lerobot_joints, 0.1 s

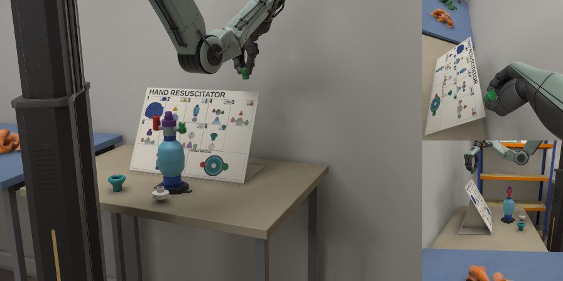R joints -47 27 95 35 -103 -55, 368 491 1107, 0 1 -100, -44 90 0, 18, tips 20 39 148, 31 76 150, 8 76 150, -13 52 67. Torso joints 822. Base. Camera 247 -1263 1328, 0 97 -25, 100 -1 -4
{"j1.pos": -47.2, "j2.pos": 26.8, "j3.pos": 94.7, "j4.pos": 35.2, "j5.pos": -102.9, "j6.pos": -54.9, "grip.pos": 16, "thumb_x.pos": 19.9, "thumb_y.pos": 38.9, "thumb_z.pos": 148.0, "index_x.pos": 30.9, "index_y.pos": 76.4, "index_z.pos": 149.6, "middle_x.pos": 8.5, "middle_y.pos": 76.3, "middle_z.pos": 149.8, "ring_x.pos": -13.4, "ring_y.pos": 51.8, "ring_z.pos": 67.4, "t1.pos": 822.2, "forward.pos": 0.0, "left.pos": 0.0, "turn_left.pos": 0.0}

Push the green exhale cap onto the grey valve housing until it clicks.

{"j1.pos": -48.3, "j2.pos": 20.6, "j3.pos": 105.4, "j4.pos": 31.7, "j5.pos": -102.2, "j6.pos": -44.5, "grip.pos": 3, "thumb_x.pos": 21.3, "thumb_y.pos": 65.9, "thumb_z.pos": 138.1, "index_x.pos": 28.6, "index_y.pos": 61.8, "index_z.pos": 144.8, "middle_x.pos": 7.7, "middle_y.pos": 61.2, "middle_z.pos": 143.7, "ring_x.pos": -13.4, "ring_y.pos": 51.9, "ring_z.pos": 67.5, "t1.pos": 822.2, "forward.pos": 0.0, "left.pos": 0.0, "turn_left.pos": 0.0}
